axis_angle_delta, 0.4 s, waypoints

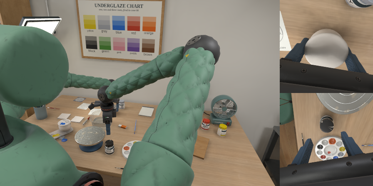R 615 173 919, 0 0 -100, 83 56 0, 66. L 995 405 794, 0 0 -100, 16 -99 0, 80. Base. Camera -60 -326 1501, 83 39 -40, 43 -90 2

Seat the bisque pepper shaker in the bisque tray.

left position: 0.1 0.0 0.0; rotation: 0.97 -0.13 0.19 0.1; gripper: 7.0
base: 0.0 0.0 0.0
